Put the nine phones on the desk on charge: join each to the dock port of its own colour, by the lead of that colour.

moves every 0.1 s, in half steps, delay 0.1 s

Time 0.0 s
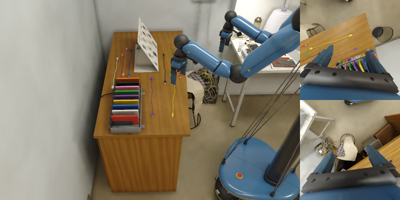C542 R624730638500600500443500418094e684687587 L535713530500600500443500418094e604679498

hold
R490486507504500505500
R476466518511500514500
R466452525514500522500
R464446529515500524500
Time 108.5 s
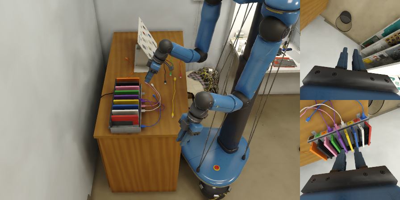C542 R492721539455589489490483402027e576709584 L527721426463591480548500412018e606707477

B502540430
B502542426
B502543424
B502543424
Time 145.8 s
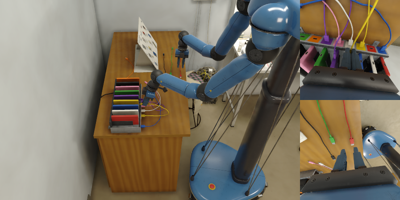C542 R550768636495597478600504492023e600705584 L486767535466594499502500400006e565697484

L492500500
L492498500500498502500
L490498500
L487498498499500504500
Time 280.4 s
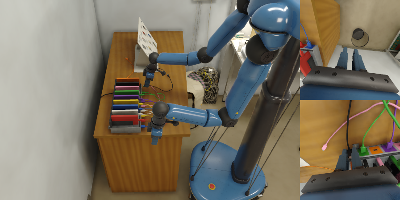C542 R487776590475597499502500400015e577699571 L501752450488599500495499400018e587709454

R498524500
R494516499
R492508500
R492502500
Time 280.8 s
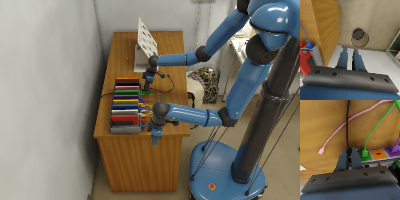C542 R486780590475597499502500400015e574698572 L502752450488599500495499400018e587709454

R494500499
R494500499
R492500500500500502500
R490498500
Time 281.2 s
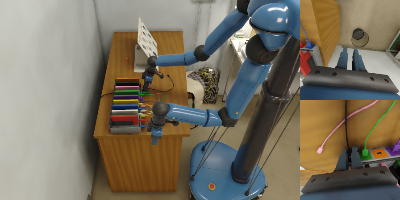C542 R485781590475597499502500400015e573697572 L502752451488599500495499400018e587709454

R486498501500500502500
R484498499501500504500
R482498500
R480498500
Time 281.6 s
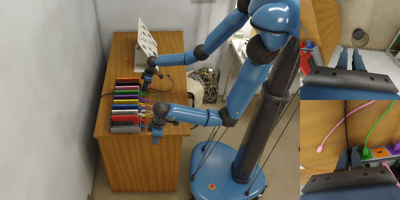C542 R484781590475597500502500400015e571696572 L502752451488599500495499400018e587709454

R477498499499500506500
hold
R485498499
hold
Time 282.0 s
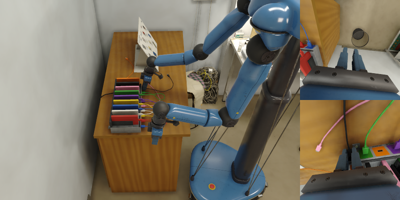C542 R483781590474596500502500400015e570695572 L502752451488599500495499400018e587709454

R488498500500500502500 L498502498
R496498499500500500500
R502498500500500498500
R506498499
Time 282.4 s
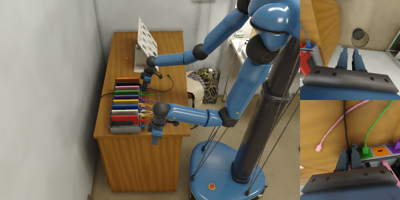C542 R483781590475597500501500400015e570696572 L501752450488599500495499400018e587709454

hold
hold
R506498499500500500512
hold
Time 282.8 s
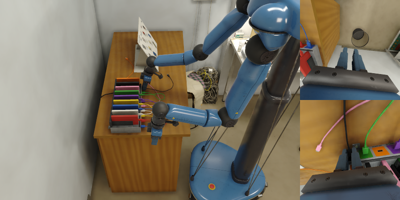C542 R483781590474597500501500400015e571696572 L501752450488599500495499400018e587709454

hold
hold
hold
hold
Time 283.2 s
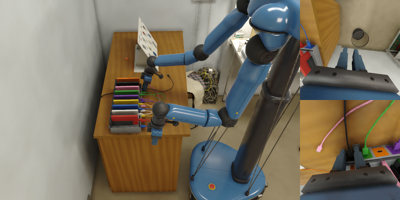C542 R484780590474597500501500400027e572696572 L502752450488599500495499400018e587709454

R500496500
R500470500
R502438500
R508416500
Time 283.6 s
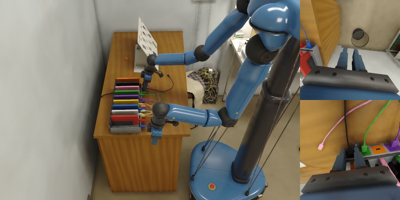C542 R484774590475597500501500400027e575698571 L501752450488599500495499400018e587709454

R512408500500502498500
R520414500500504492500
R525426501501506485500
R516456501
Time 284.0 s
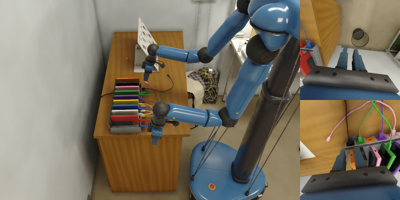C542 R488755590480598501499501400027e578700570 L502752450488599500495499400018e587709454

hold
R500500500500500498500
hold
B500499499
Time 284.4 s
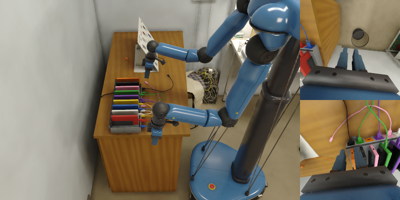C542 R488753590481598501498501400027e577700571 L501752450488599500495499400018e587709454

B501492499
B502479497
B503465496
B504455494
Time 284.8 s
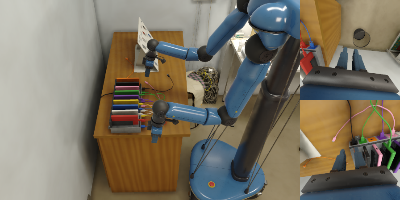C542 R490753598482598502497502400027e578700579 L502752458488599501495500400018e587709462

B504449493
R502502508 B504448493
B504454494
B503464496
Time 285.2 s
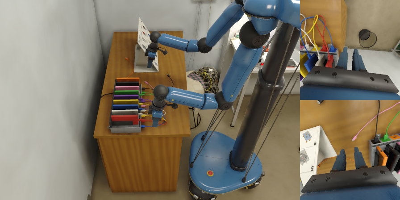C542 R494754626481598501495500400027e582700602 L503752486488599500492499400018e588709485

B502478497
B501492499
hold
hold
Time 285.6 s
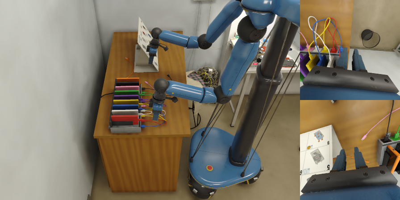C542 R494753631481598501495500400027e582700608 L503752491488599500492499400018e588709491

hold
hold
hold
hold
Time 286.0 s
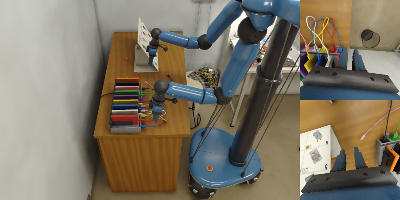C542 R495753631481598501495501400027e582700608 L503752491488599500492499400018e588709491

hold
hold
R515506503500516498494
R531514509497530497500
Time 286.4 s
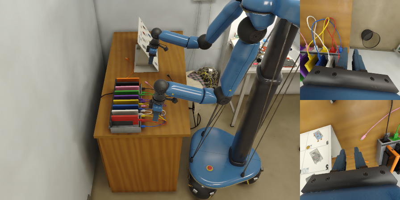C542 R496754631482598502490500400027e583700608 L503752490488599500492499400018e588709491

R538516512497536497500
R536516512497536497500
R535516510497536495500
R537514508497536495500
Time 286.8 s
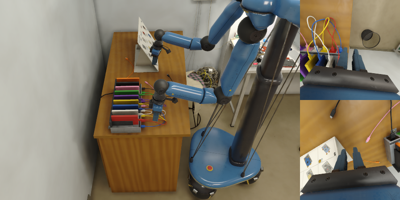C542 R504757633486599504463499407021e588702608 L503752491488599500492499400018e588709491

R537514508497534497500
R537516508497534497500
R537516510497536497500
R537514510499536496500
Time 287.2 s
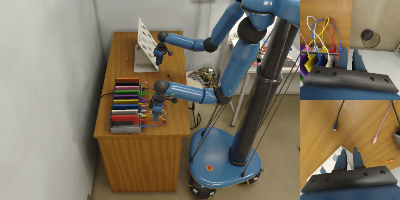C542 R512761635490599505440498420021e594704607 L503752491488599500492499400018e588709491

R537516508499536496500
R535514508500536498500
R537514508500534498500
R537514508499534496500
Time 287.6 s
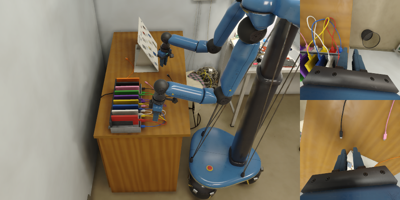C542 R520764637494600507420499440021e599706606 L503752491488599500492499400018e588709491

R539514507497536497500
R534512506500534498500
R521508503500520498500
R507502502
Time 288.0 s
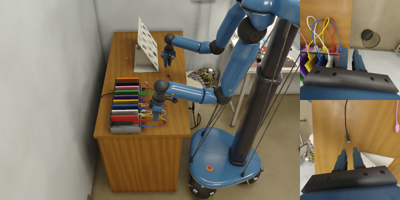C542 R527767638497600507409500459021e603707605 L503752491488599500492499400018e588709491

hold
R500500500500500500500
R500504500
R500530500
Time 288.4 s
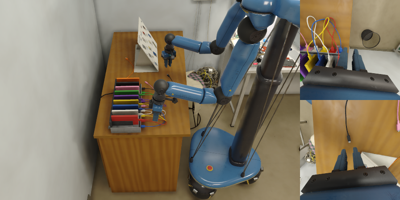C542 R527767638497600506409500459021e603707605 L503752491488599500492499400018e588709491

R500558502
R500564502
R500558502
R500548500
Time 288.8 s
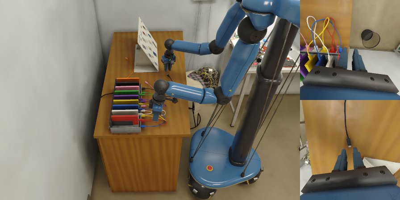C542 R527780639497600506409500459021e601707606 L503752491488599500492499400018e588709491

R500536500
R500524500
R502518500
hold
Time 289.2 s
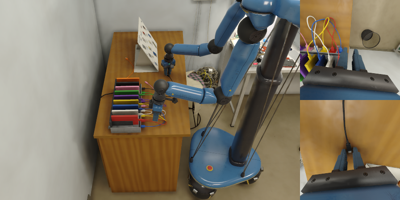C542 R527787639497600506409500459021e600706606 L503752491488599500492499400018e588709491

R500502500
hold
R500500500500502500479
hold
hold
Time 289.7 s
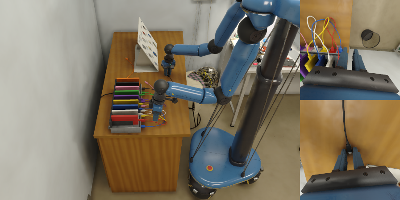C542 R527787639497600506408500460021e600706606 L503752491488599500492499400018e588709491

hold
hold
hold
R500498500
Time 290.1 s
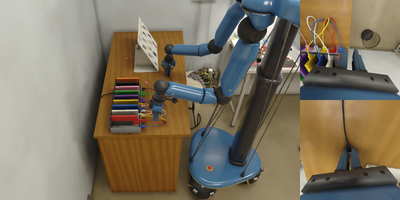C542 R527787639497600506408500460011e600706606 L503752491488599500492499400018e588709491

R501490498
R502480493
R504468491
R504464491
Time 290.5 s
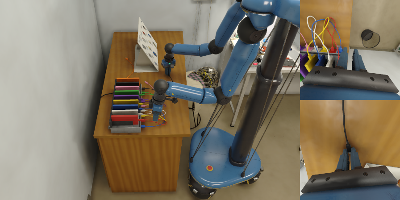C542 R527783638497600507408500460011e602707605 L503752491488599500492499400018e588709491

R503478495
R501492498
hold
hold
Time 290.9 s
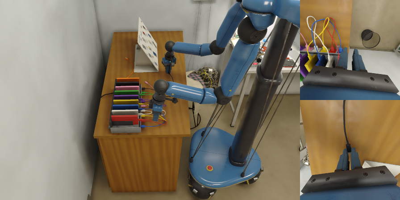C542 R528780637497600506408500460011e603707605 L503752491488599500492499400018e588709491

R490490494493492504500 L500500533506504499500
R478478485483486508500 L497500566512508499500
R472472478478484509500 L496500585515508501500
R469474473474482512500 L496500594516508500500
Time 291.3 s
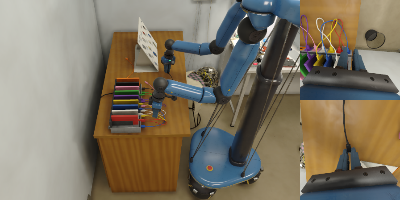C542 R524776634492600496412491453011e601707606 L502752503488599508488506401018e587709492

R468476469473482517500 L496500596516510498500
R469478466476482518500 L498500595516510498500
R469480464476482518500 L500498595516510500500
R468480462476482518500 L500496595517510502500
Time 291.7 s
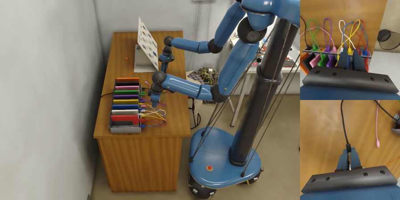C542 R517771626482595475422471445011e599706608 L502752524490597520480518404018e584708495

R471480464476482520500 L500496595517510502500
R471480464476484522500 L502496594519510502500
R471480464476484522500 L502494596519508502500
R473480463478484522500 L504494596517508502500
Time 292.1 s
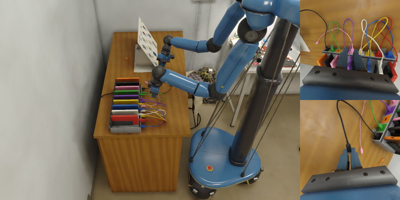C542 R510767618472585456436449442011e598705609 L502751545491594533474530408018e582707499

R473480463479486524500 L504494596517510502500
R472478461477486524500 L504492596517508502500
R474476461479486525500 L506490595517508502500
R475476463479488525500 L507490597517508504500
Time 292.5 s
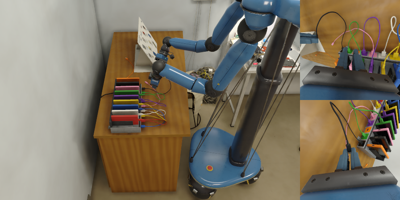C542 R504762610463571440453430446011e596705610 L503750566492589545467540414018e578706503

R475478463479488525500 L509490597518508506500
R475478465482490527500 L510488592516506506500
R480480470485492522500 L509490580514506505500
R486484475488494517500 L507490564511504504500
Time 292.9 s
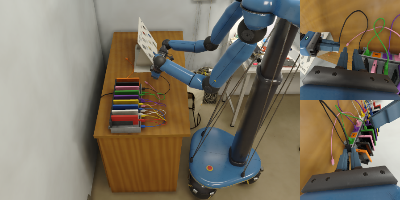C542 R499758602457554428472416454011e593704611 L505748586491583555461548421018e576704509

R492490485492496510500 L502494534507502502500
L500498508
L500498500502500500500
hold
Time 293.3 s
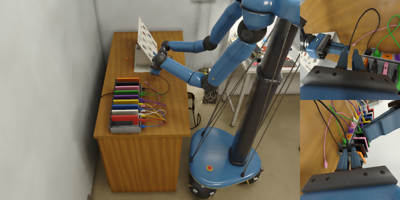C542 R497757600456550425477413456011e592703612 L505747591491581557460550423018e575704510

L500502502
L499520515498500499500
L498536527494498499500
L497538530
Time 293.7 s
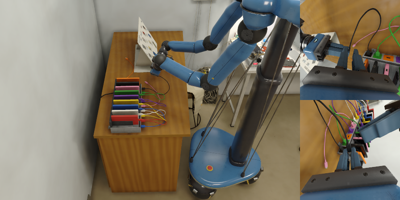C542 R498757600456550425476413456011e592703611 L505751594491583556461549422018e574703513

L497534523
L498524517500500500500
L498516511
L499508504
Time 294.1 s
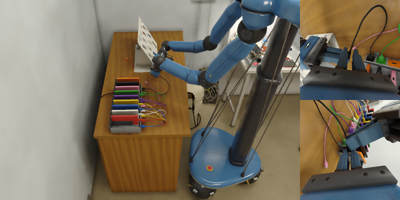C542 R498757600456550425476413456011e592703611 L504757598491583555461548421018e572701516

hold
L500500500
L500500500500500500482
hold
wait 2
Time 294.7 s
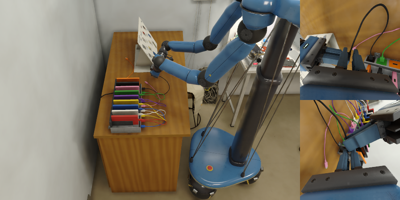C542 R498757600456550425476413456011e592703611 L504758598491583555461548421012e572701516

hold
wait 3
R500500500500500502512
hold
hold
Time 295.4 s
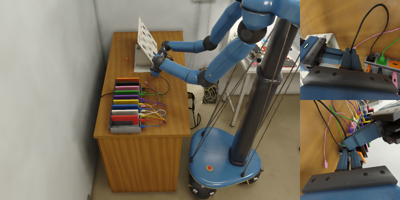C542 R497757600455550425477413456011e593703611 L504758598491583555461548421006e572701516

hold
hold
hold
R507490513
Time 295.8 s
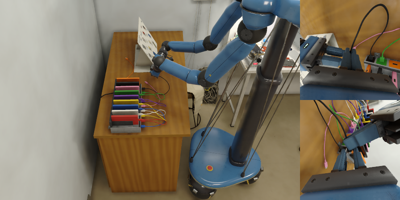C542 R497757600455550425477413456023e593703611 L504758598491583555461548421006e572701516

R521476534
R534472547507498496500 L497498497496496499500
R539480550517496492500 L491496488490492500500
R537492543526494490500 L486492483484490502500
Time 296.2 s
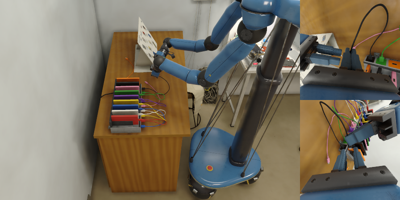C542 R503752608457553427476416452023e597705612 L504757598490584553463546420006e571701516

R533502533530494489500 L483494479482488500500
R529506528532494488500 L478494478482486502500
R529508526534494488500 L478492478482484502500
R531506527534494488500 L480492478482484502500
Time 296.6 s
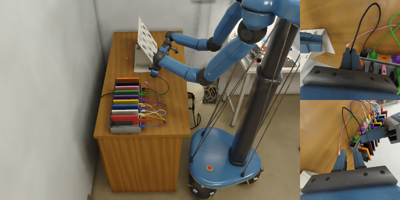C542 R510753616465572440472431433023e600706610 L500756593485590540471535411006e570699518

R532504529532496488500 L480492478482486504500
R532502529532496488500 L480492478483486506500
R534502529534496488500 L480492478485484506500
R534500529535498490500 L480492476485484506500
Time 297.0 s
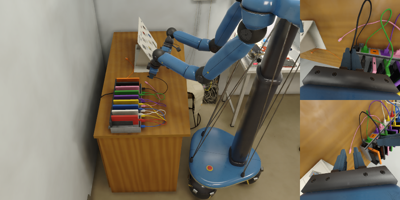C542 R517754622474588460469453417023e603707608 L495755588478594526481522404006e568698521

R534498529535498490500 L480492476483484506500
R534496531532496488500 L480492476483484506500
R537496532532496488500 L480492476485484506500
R537494532535498490500 L480494478485484508500
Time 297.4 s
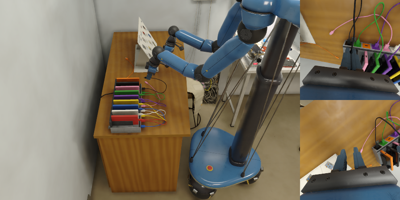C542 R524753629482597483468478408023e607708605 L490753583471595512492510401006e567696523

R538494530535498490500 L478492476486484510500
R528494524527498492500 L483492481489488507500
R515496511 L494496491495494503500
hold
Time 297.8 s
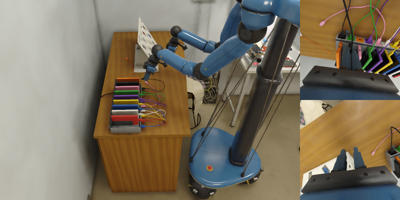C542 R531752635488599504469500405023e611709602 L487752579466594500502501400006e566695525

L500500500
hold
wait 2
R498498499
hold
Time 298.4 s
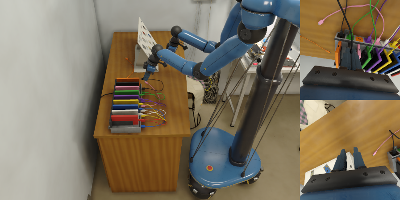C542 R531752635489599504469500405023e610709602 L487752579466594500502500400006e566695525

hold
hold
L500526500
L500550500
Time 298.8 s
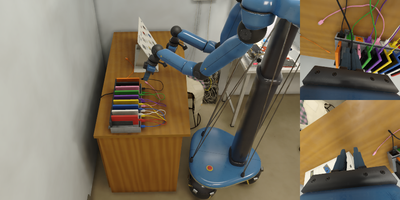C542 R531752635489599504469500405023e610709602 L486754579466594500502500400006e565695525

L500554500
L500544502500500500500
L500534502
L498524500
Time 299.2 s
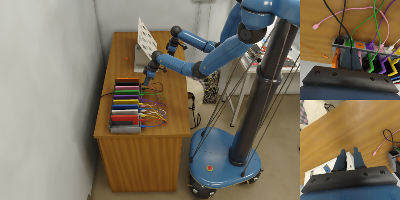C542 R531752635489599504469500405023e610709602 L486764579466594499502500400006e564694526

L496518499
L494512499
L492506500
L492500500
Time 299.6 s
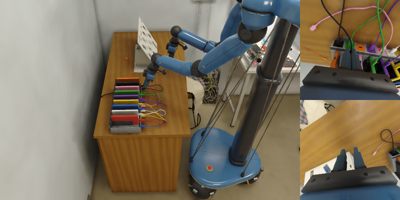C542 R531752635489599504469500405023e610709602 L485767579466594499502500400006e563693527

L492498500
L494500499
L494500499499500502500
L492498500
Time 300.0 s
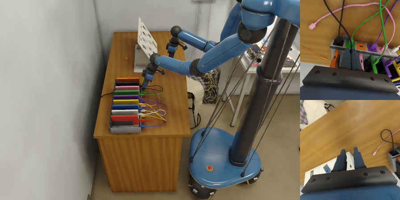C542 R531752635489599504469500405023e610709602 L484767579466594499502500400006e561692528

L487498499
L483498498501500504500
L479498499
L475498500499500506500
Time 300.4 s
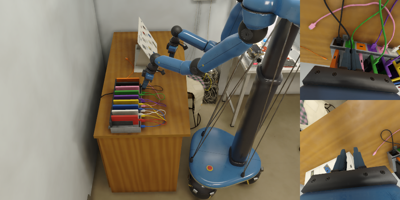C542 R532752635488599504469500405023e611709602 L484767579466594499502500400006e561691528

L473498500
hold
hold
hold
